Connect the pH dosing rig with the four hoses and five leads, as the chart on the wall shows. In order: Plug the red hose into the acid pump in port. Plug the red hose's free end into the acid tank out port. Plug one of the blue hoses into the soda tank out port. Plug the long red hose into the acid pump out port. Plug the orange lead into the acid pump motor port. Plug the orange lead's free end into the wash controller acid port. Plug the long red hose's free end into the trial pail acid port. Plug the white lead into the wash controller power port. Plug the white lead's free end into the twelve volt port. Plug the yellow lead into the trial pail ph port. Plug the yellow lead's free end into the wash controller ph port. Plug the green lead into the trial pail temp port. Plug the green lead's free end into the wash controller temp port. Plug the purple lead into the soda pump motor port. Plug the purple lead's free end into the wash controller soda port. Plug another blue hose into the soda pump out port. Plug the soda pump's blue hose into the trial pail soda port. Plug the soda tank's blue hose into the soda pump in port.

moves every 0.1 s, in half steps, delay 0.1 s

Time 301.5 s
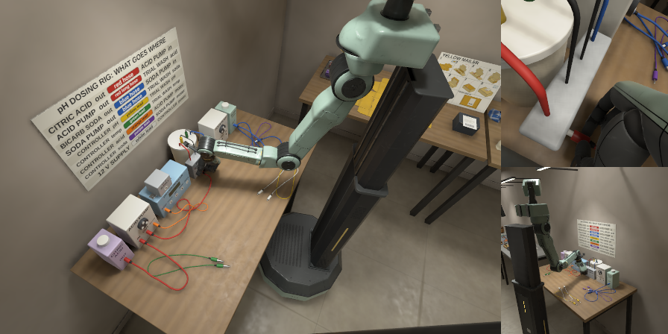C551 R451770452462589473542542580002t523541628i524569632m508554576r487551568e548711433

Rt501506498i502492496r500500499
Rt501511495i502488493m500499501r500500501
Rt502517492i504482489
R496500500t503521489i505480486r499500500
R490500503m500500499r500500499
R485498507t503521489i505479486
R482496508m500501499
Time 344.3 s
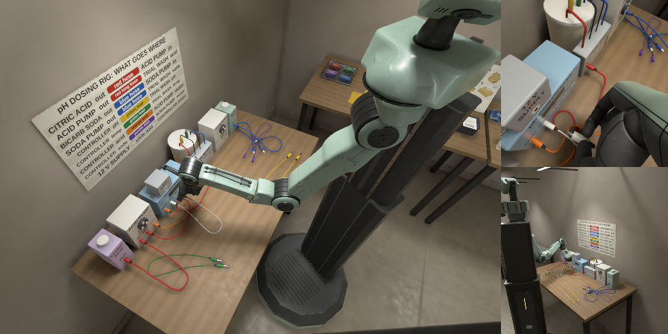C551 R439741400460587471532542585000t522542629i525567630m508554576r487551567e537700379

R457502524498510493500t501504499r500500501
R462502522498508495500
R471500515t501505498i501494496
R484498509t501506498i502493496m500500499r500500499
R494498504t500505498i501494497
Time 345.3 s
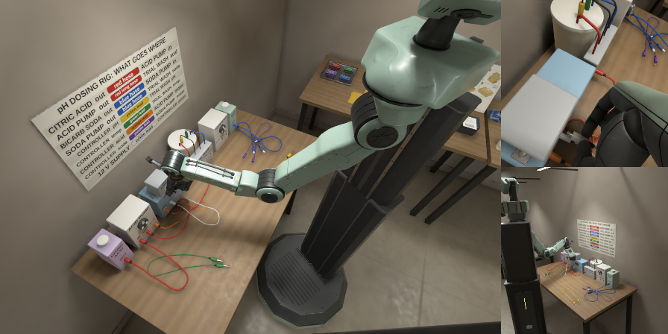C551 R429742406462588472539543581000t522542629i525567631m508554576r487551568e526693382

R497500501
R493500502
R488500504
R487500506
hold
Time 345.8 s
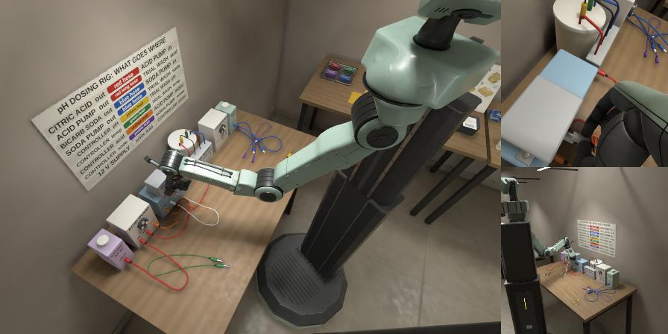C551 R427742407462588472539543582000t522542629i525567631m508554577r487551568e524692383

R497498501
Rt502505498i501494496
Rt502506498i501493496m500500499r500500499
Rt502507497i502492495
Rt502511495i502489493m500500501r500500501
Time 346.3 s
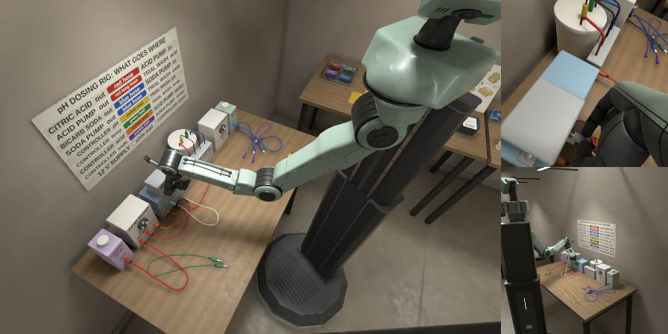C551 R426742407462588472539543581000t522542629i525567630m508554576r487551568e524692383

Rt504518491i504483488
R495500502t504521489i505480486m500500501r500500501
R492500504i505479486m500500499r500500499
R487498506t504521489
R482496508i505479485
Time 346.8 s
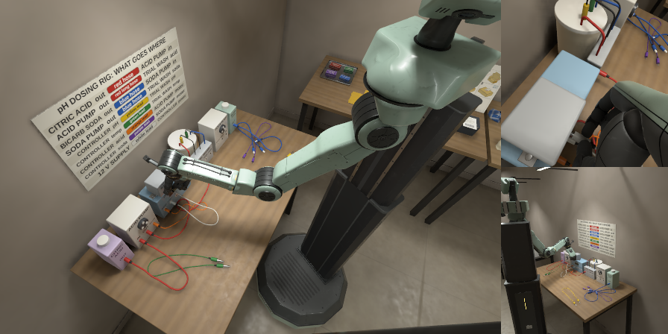C551 R426742407462588472539542581000t522543629i525567631m508554576r487551568e523691383

R479496509
R478496509
R473496509
R471494510t506521488i505479486
R473494509
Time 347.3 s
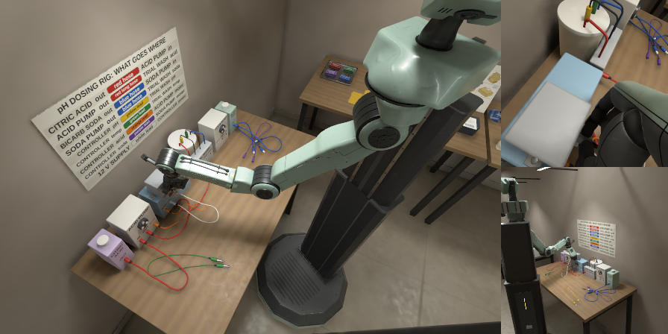C551 R424741408462588472540542581000t519544628i524567631m508554576r487551568e521689384

hold
hold
R493498502t506519490i504481487
R505500498t503509496i502491495
R507502498t499500500i499500500
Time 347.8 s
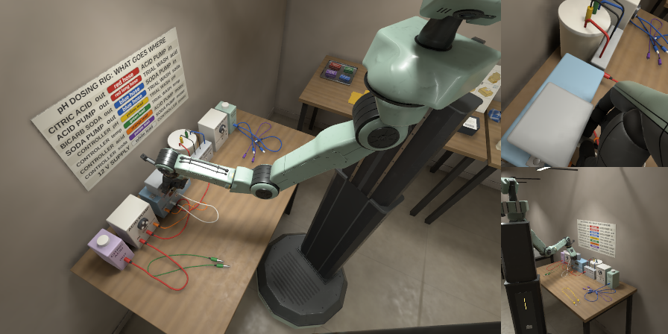C551 R423741408461588473540543581000t519544629i525567632m508554576r487551568e520689384

Rt499499500i499501500
hold
Rt500499500i500501500
Rt500498500i500502500
Rt500494499i499507499m500499502r500499502
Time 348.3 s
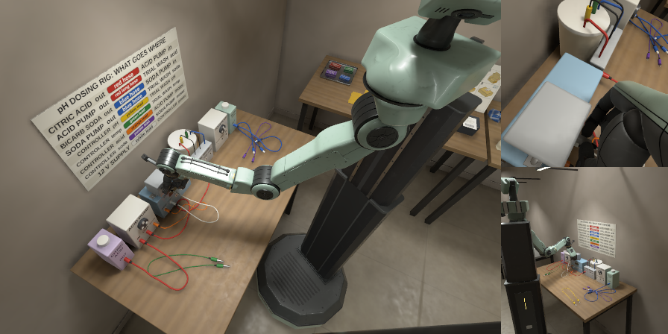C551 R424742408462588472539543581000t518542629i524569632m508554576r487551568e522690384

Rt502490500i499510499m500499507r500498506
Rt503491500m500498509r500497508
Rt503497500i500503499m500499508r500498507
Rt502502500m500500506r500500506
Rm500501504
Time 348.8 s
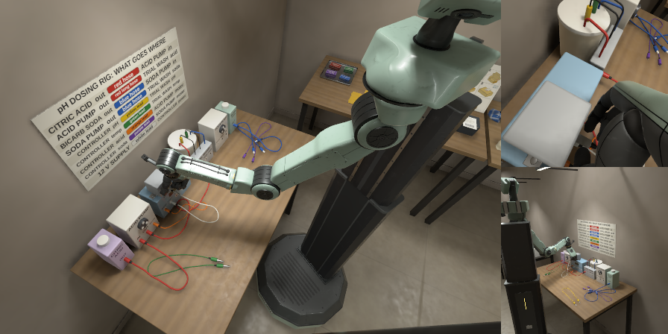C551 R424742408462588472539543581013t521533628i523578631m508552586r487548576e522690384

hold
Rr500500501
Rm500500501
hold
R504494500
R515482501
R527470502
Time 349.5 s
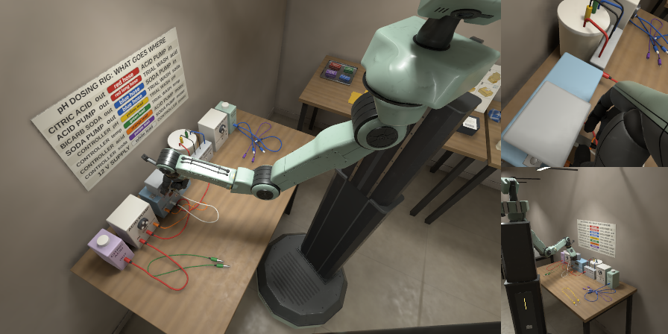C551 R425741408462588472539543581011t522535629i523578630m508552589r487549580e522690383

R543460499
R548462497
R541472498
R534486511501504498500
R534500530503510499500
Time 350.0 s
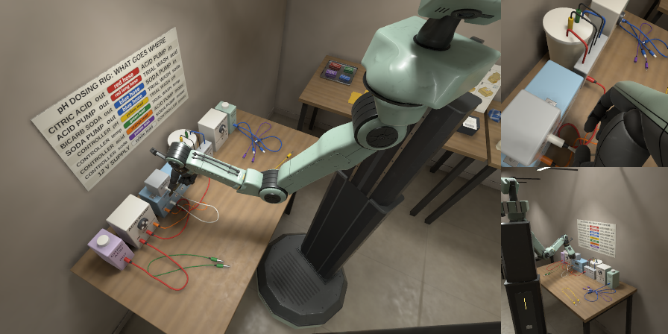C551 R435732408461588473539543581011t522535629i524578630m508552589r487549580e529695383

R542512552503518499500
R556520574501524496500
R565524588503530497500
R570526592503532497500
R573528589504534495500
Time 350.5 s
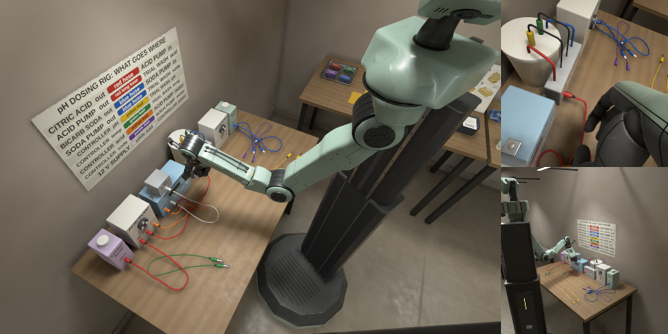C551 R448735425459589482555540573011t522535629i524578630m508552589r487549580e537699387

R577528586504534495500
R581528581504534495500
R586528579504536495500
R590530574505536493500
R592528568505536493500
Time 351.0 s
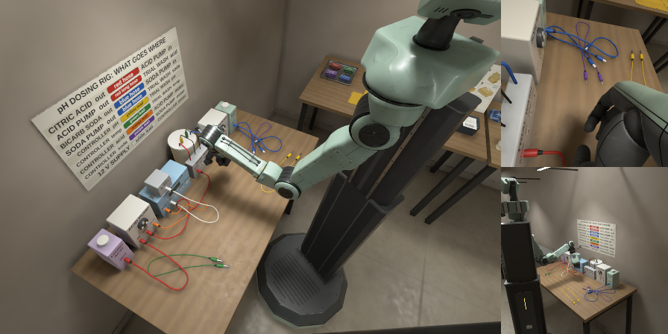C551 R470743449459591498577536552011t522535629i524578630m508552589r487549580e546702393

R595530565502536494500
R597530562502536494500
R602530559503536493500
R603530556503536493500
R604530552500538494500
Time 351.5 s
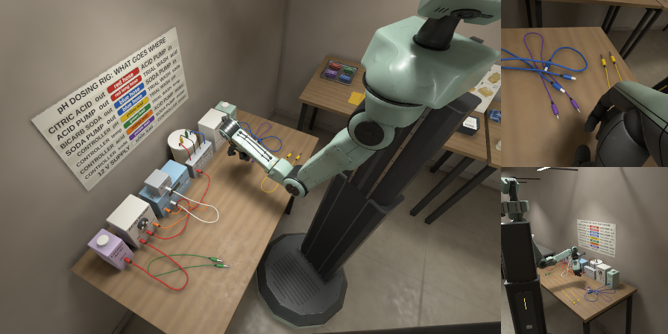C551 R500753470466593515593530520011t522535629i524578630m508552589r487549580e557705397

R607530546500538494500
R608530538500538494500
R610532530500538494500
R610532526501538492500
R611532522499538491500
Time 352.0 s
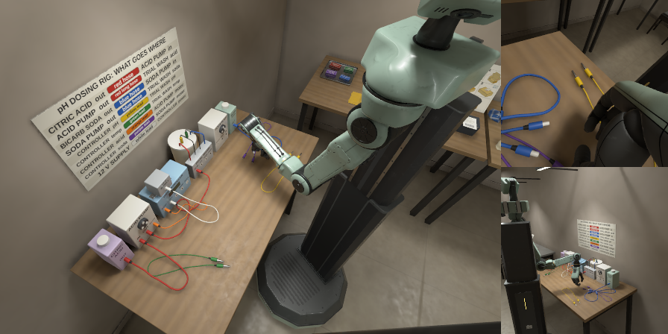C551 R531761482478595524596526485011t522535629i524578630m508552589r487549580e565706400

R601530516498534493500
R583524512500528496500
R557522506500520496500
R529522502499510497500
R510518502501504498500
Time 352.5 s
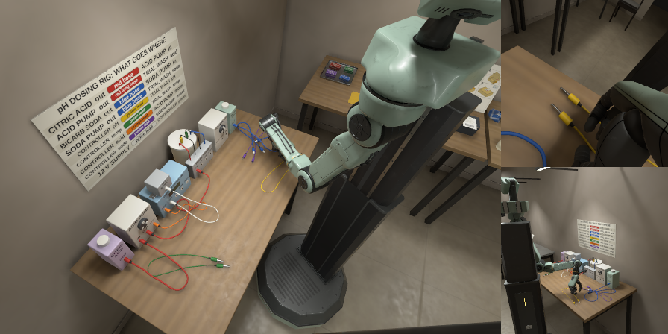C551 R553768486489596527590522461011t522535629i524578630m508552589r487549580e569706402

R502510501
hold
hold
R514488503500504496500
R525478507496508492500
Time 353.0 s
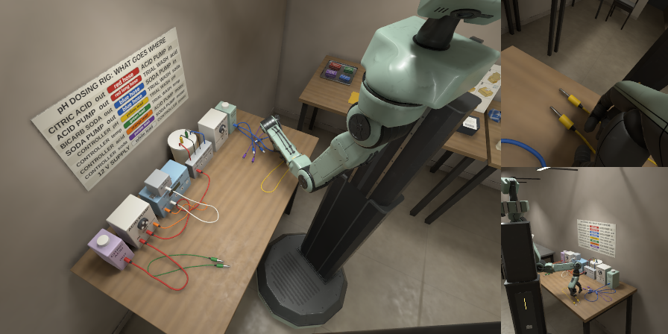C551 R555771486490596528589521460011t522535629i524578630m508552589r487549580e569706402

R520488510495508492500
R509506510493506491500
R498520510492506488500
R494528511492508488500
R502518511493520485500
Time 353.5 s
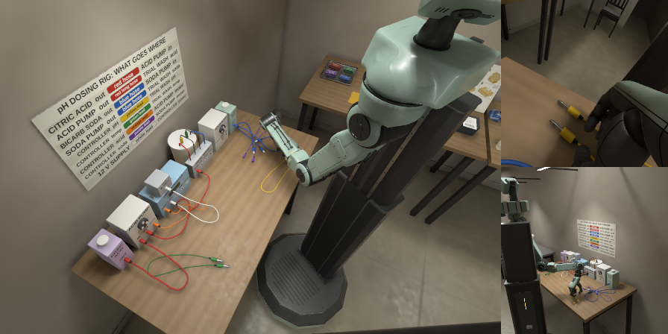C551 R559770488500597523588511453011t522535629i524578630m508552589r487549580e566703409

R515504512494530481500
R517500511494528483500
R512506507496520488500
R506514502498512495500
R502524501
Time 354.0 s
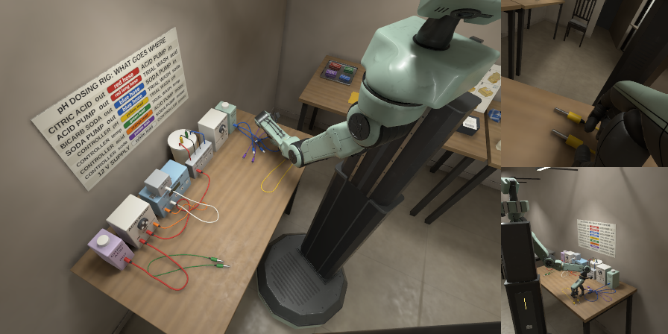C551 R562774491519597515575495434011t522535629i524578630m508552589r487549580e559694426

R500530500500500500500
R501534498
R500524500
R500510500
hold
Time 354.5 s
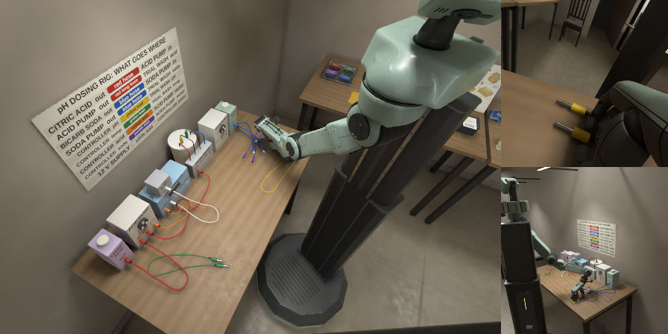C551 R562781491520597515575495434010t522536628i524578630m508552589r487549580e557691429

hold
R500504500t500500501i500498500
Rt500504501i500495500
Rt500503501
Ri501495500
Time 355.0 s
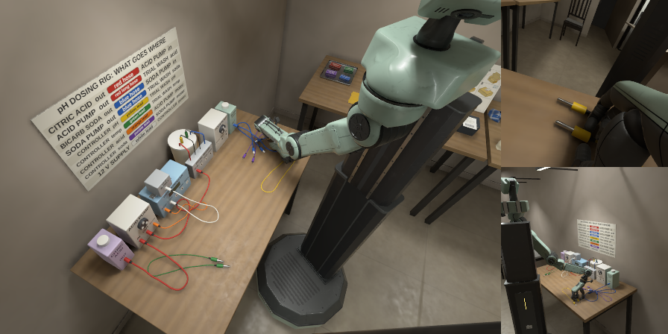C551 R562781491519597515575495434008t522537628i523576630m508552589r487549580e557691430

Rt500502501i501495500
Ri501495500
Rt500502501i500495500
Rt500500499i500498499
Rt501505497i501494496m500500497r500500497
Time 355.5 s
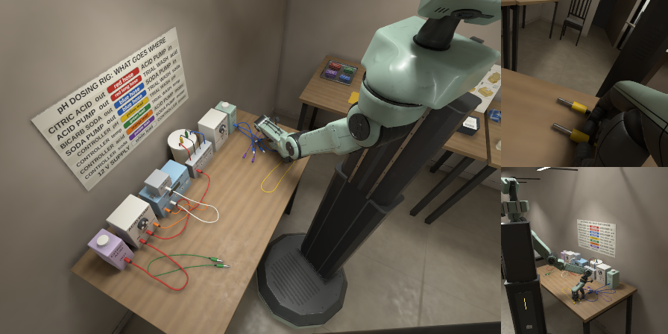C551 R562781491519597515575496434002t522539628i524570631m508552589r487549580e557691430

Rt501510495i502490494m500499496r500500496
R503504499t501511495i502490494
Rt501512496i502489495m500500496r500500497
Rt501512496m500500496r500500497
Rm500500496r500500497
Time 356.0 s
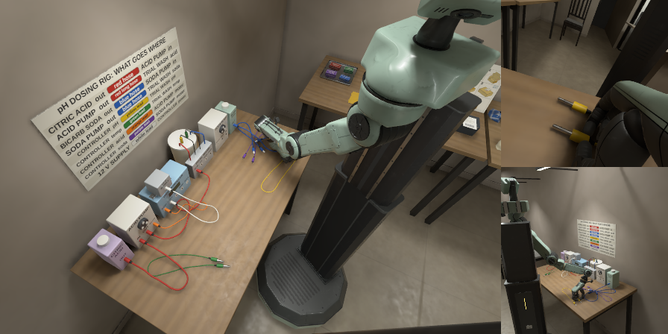C551 R562781491519597515575495434000t522540627i525568629m508552585r487549575e557690430

Rm500500496r500501497
Rm500500496r500501497
hold
R501500498t501511496i502490495m500501497r500501497
R501486498t501510497
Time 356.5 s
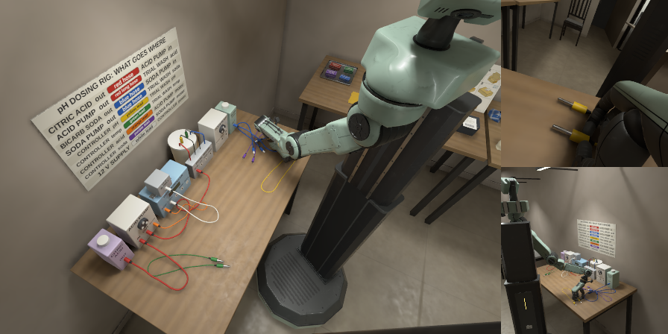C551 R562781491519597515575495434000t522541627i525568630m508552579r487550571e557690430

R499468497t502509497i502491496m500501498r500501498
R486462497502494501500t501505498i501495497m500501498r500501498
R471466491506488502500t502507498i501494497m500501499
R450468486509478503500t501507497i501493496
R432468481511472506500t501508497i501492496
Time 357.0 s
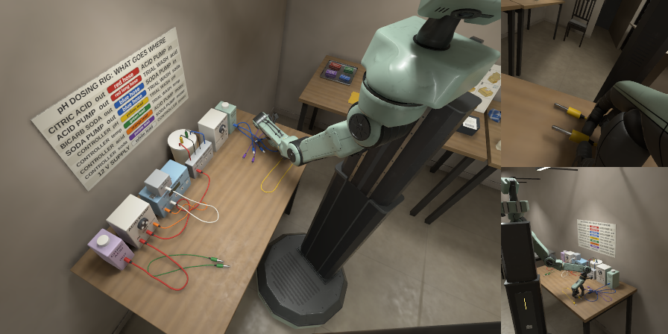C551 R557773490517597519579498439001t522540628i525568630m508554575r487551567e558697419

R414466479514466509500
R398462475517458513500t502509497i502491496
R393462471515452516500
R390466468513448518500
R389472465508442520500
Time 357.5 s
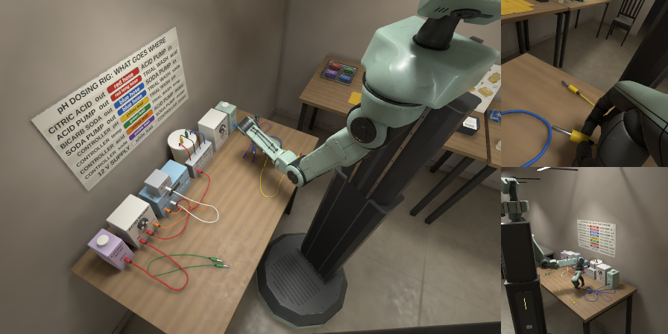C551 R534764485499594533594512469001t522541628i525568631m508554575r487551567e558703405

R391478461501434522500
R392484458494428521500
R392492453490422520500
R394502448487422517500
R397508444484424513500
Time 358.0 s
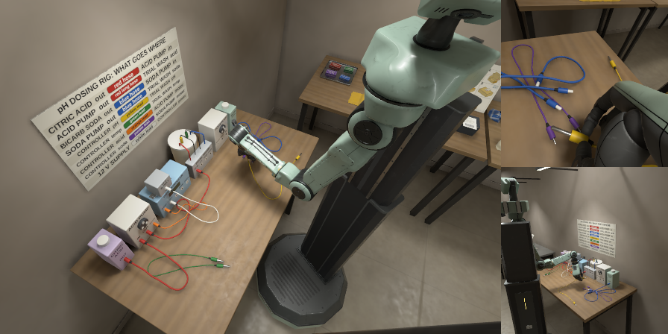C551 R502758472463591519590530530001t522541628i526568631m508554575r487551567e561707393

R401518444486430510500
R407526446491440507500
R421528454494454504500
R442524466495468502500
R461526483497480503500
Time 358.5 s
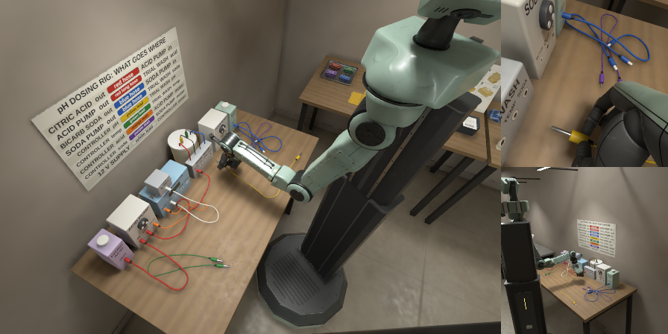C551 R476764456457589484557541571001t522541628i526568631m508554575r487551567e557706392

R475530499
R485524505499498502500
R494512504
Rt502508496i500493496
Rt502505498i500495498
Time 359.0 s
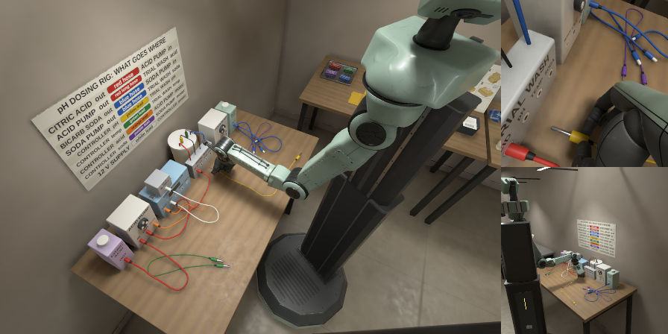C551 R469770454457588479550542576001t522541628i526568631m508554575r487551567e554705393

Rt502504498i500496498r500500501
Rm500500501
hold
R491500507499496497500
R472502517498488495500
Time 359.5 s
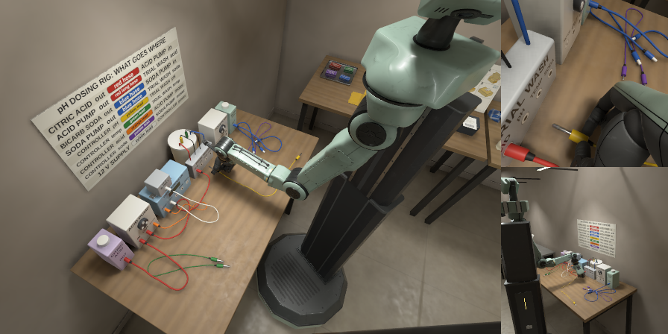C551 R469770454457588479550542576002t523540628i525568631m508554576r487551568e554705393

R462500522497488497500
R468500518t500505498
R481500510t500506498i501494497
Rt501505498i501495497
Ri501496498
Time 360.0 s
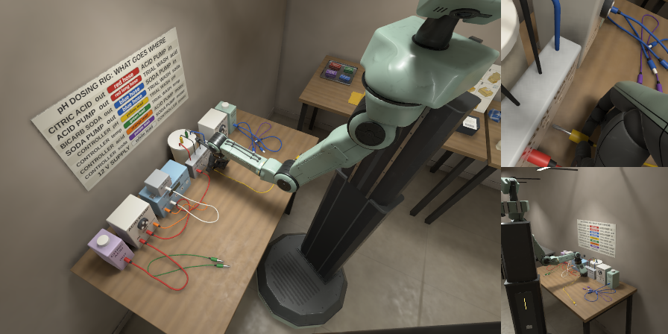C551 R462770458461588474546543578002t523540628i525568631m508554576r487551568e545700399

hold
hold
R495500502
R492500504
R487500506
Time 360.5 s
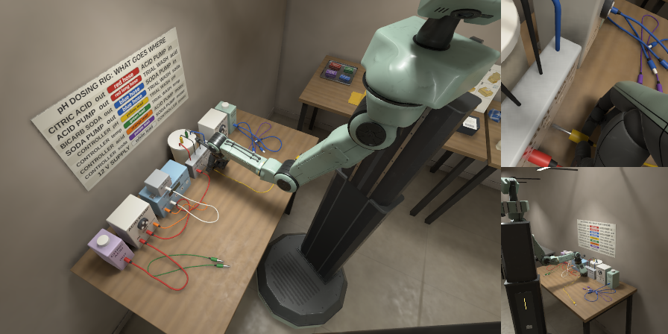C551 R461770459461588475546543578002t523540628i525568631m508554576r487551568e545700399

R485500507
R489498507
R497498503
hold
hold
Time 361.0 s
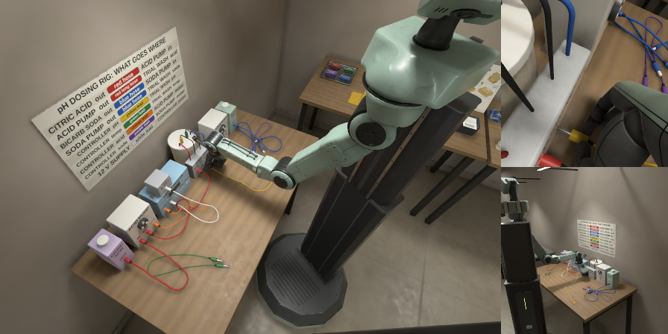C551 R459770460461588475546543578002t523540628i525568631m508554576r487551568e542699401

hold
hold
R495500502t501507497i501493496m500500501r500500501
R490500505t501510496i502490495
R487500506
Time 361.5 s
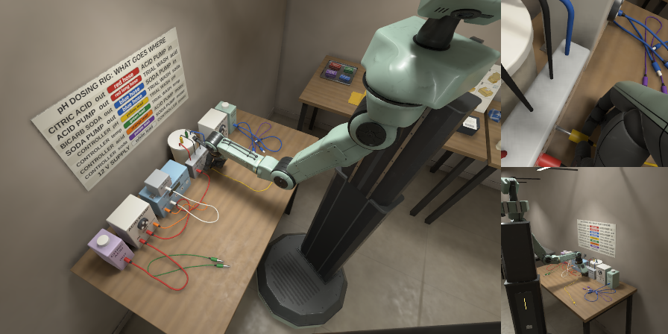C551 R459770460461588475546543578002t523540628i525568631m508554577r487551568e542698401

R486500508t501510496i501490495m500500499r500500499
R484498509t502512495i501487493
R482496508t502514494i502486492
R485498507t503516492i503484490
R482496508t504518491i504482489
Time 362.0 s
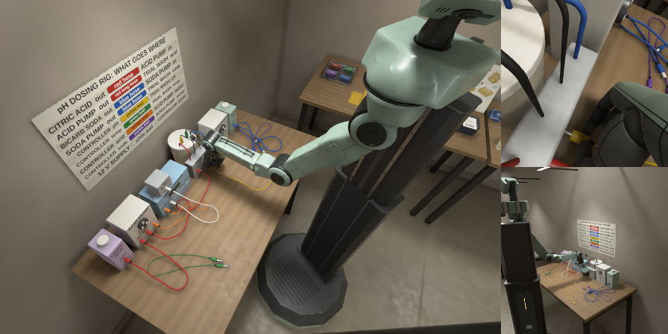C551 R456770461461588474546543578001t522541628i525568631m508554576r487551568e539696403

R478494509t505520490i502481488
R475494510t506521489i503480487
R472496511
R475494510
R478492509
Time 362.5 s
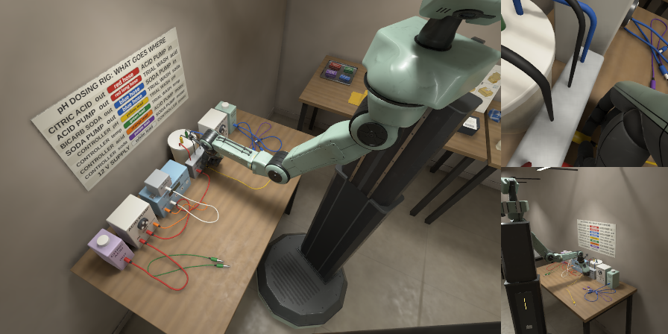C551 R453770463461588475546543578000t520542628i524568631m508554576r487551568e536694405

R476492508
R475492510502498501500t505520489
hold
hold
hold
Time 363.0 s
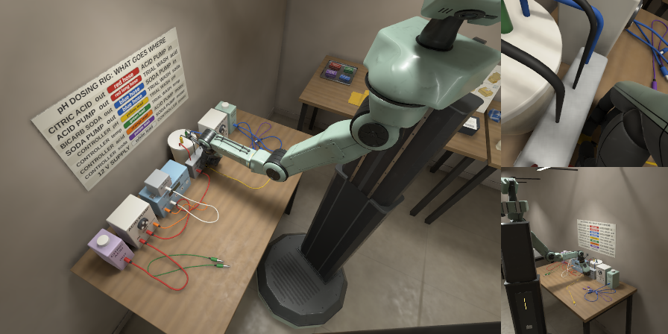C551 R453770463462589475546542578000t519542628i524568631m508554576r487551568e534693405

R492496504t505515492i503484490
R505500498t502505498i501494497
R505500498t499500500i499500500
Rt498499500i498501500
hold
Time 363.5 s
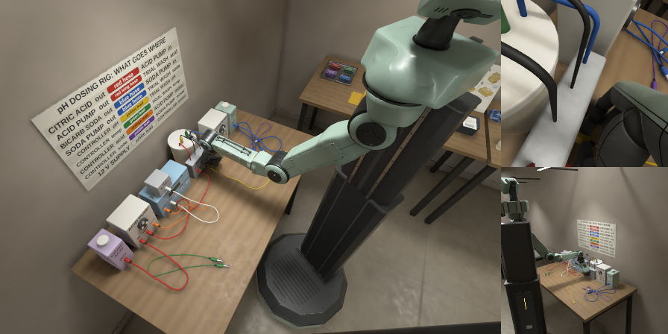C551 R453770463461589475546542578001t519541628i525569631m508554576r487551568e536695404

Rt500499499i500501499
Rt500497499i500503499
Rt501493500i499508499m500499504r500499503
Rt503492501i499509500m500500507r500498507
Rt503496501i499505500m500500507r500497508
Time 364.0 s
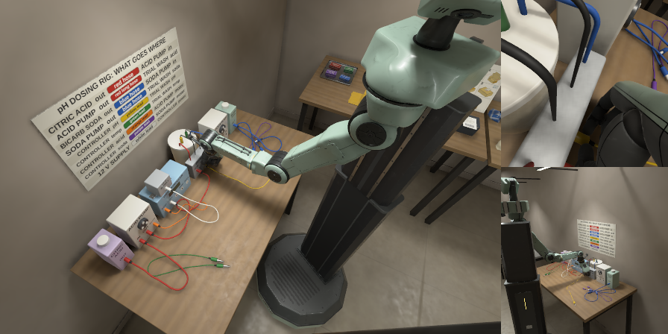C551 R453770463461589475546542578007t519537627i524573630m508554577r487551568e536694404

Rt502500501m500500507r500498507
Rt501502500m500499506r500499505
Rm500499505
Rr500500502
hold
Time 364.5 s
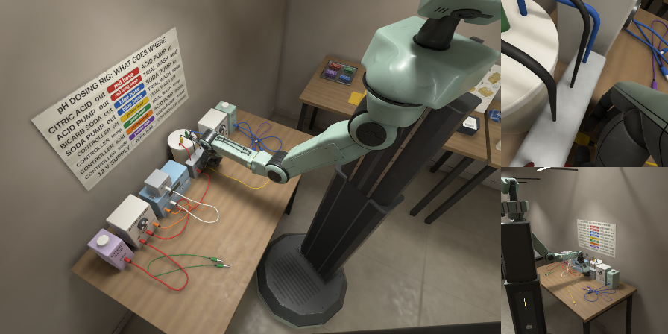C551 R453770463461589475546542578012t522534629i523579631m508553588r487548578e536695404

hold
R510490502
R521476501
R537464499
R549458495
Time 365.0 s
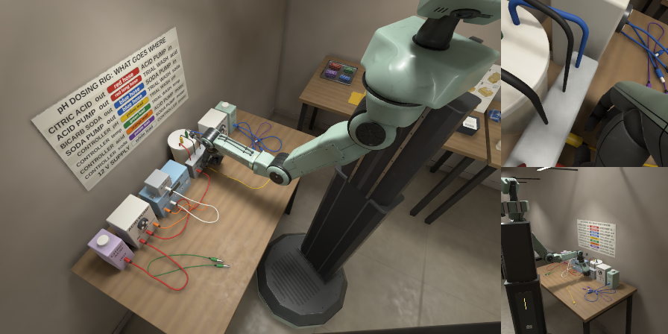C551 R458765463461589475546542578011t522535628i523579631m508552589r487548579e541697403

R549464495500502500500
R542474496500504500500
R546484498499516502500
R560488499500530504500
R585492502505544504500
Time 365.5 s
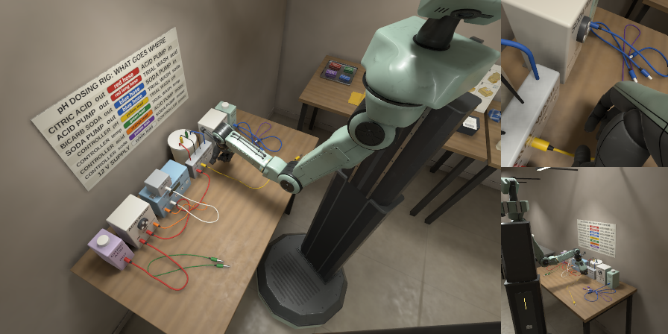C551 R470759462458588479552543574011t522535628i523579631m508552589r487548579e549702399

R607492504507556503500
R618496510507558498500
R620502515507556492500
R618506521507554486500
R619510525507552481500
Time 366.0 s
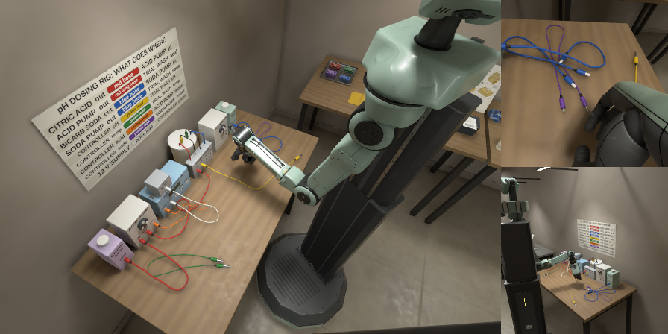C551 R504757467457590512585536538011t522535628i523579631m508552589r487548579e566709389

R620512528503550480500
R621514526501548481500
R621516526498550482500
R621520524495550485500
R619524523493550489500
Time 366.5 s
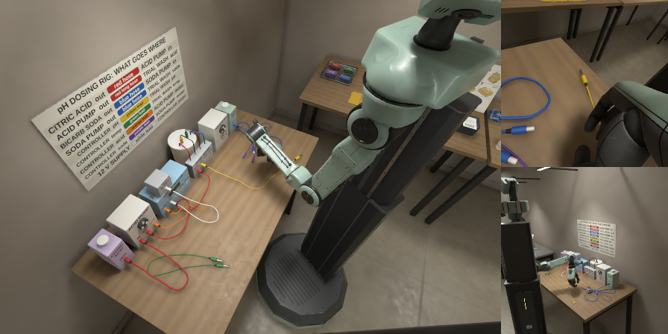C551 R538762475481595526597522494011t522535628i523579631m508552589r487548579e571709390

R616526522493550491500
R597524519493542495500
R576522513494532498500
R548522507497522497500
R522522504499510497500
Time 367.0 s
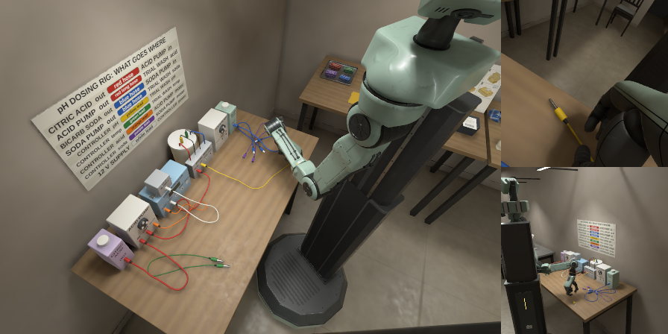C551 R562768479493597525590517459011t522535628i523579631m508552589r487548579e573708396

R507516503
hold
hold
R509502505501512496500
R519506513502522494500
